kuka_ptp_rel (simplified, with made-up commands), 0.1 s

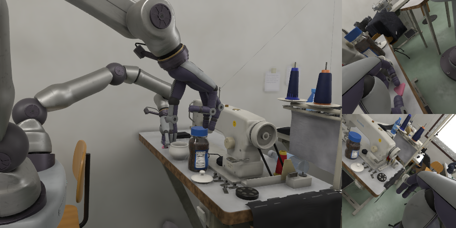R joints -6 -3 121 -23 29 3, 428 -295 257, -1 0 -100, 97 24 -1, 81, tips 16 3 137, 27 100 138, 5 100 138, -11 30 88. L joints 17 56 54 17 76 -110, 560 343 9, -1 -1 -100, -3 100 0, 1, tips 17 -33 112, 25 -69 115, 6 -32 79, -11 -28 71. Camera 183 -905 394, 30 94 -17, 95 -30 2

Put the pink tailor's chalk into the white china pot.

R: PTP_REL {A1 -0.07, A2 0.07, A3 -0.02, A4 -0.13, A5 0.01, A6 0.16}
R: GRIP(80.4)
L: PTP_REL {A1 -1.49, A2 -1.24, A3 0.90, A4 1.14, A5 -1.62, A6 3.12}
L: GRIP(0.0)
